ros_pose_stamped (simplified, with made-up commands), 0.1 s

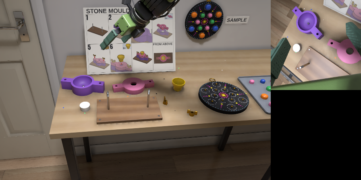R 887 56 229, 58 27 -76, 27 -95 -13, 104. Base. Camera 216 464 605, 63 -48 -60, -59 -81 3
pose: {position: {x: 0.8868, y: 0.0558, z: 0.2291}, orientation: {x: -0.933, y: -0.110, z: -0.325, w: 0.108}}
gripper: {position: 0.1040}
base: {forward: 0.0000, left: 0.0000, turn_left: 0.000}

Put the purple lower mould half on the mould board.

pose: {position: {x: 0.9243, y: 0.0887, z: 0.1949}, orientation: {x: -0.925, y: -0.147, z: -0.337, w: 0.097}}
base: {forward: 0.0002, left: 0.0001, turn_left: 0.000}
